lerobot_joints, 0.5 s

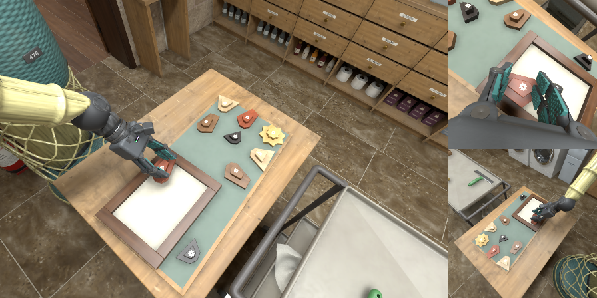R joints 137 29 28 127 -128 -37 -74, 714 -144 89, 59 8 -80, 13 -99 -1, 49. Torso joints 595. Camera 944 -376 676, -13 51 -85, 93 36 7
{"j1.pos": 136.8, "j2.pos": 28.7, "j3.pos": 28.2, "j4.pos": 127.3, "j5.pos": -127.7, "j6.pos": -36.7, "j7.pos": -74.2, "grip.pos": 43, "t1.pos": 594.6}

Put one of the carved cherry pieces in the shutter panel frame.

{"j1.pos": 136.0, "j2.pos": 29.2, "j3.pos": 28.1, "j4.pos": 127.4, "j5.pos": -129.0, "j6.pos": -36.9, "j7.pos": -74.1, "grip.pos": 35, "t1.pos": 594.7}
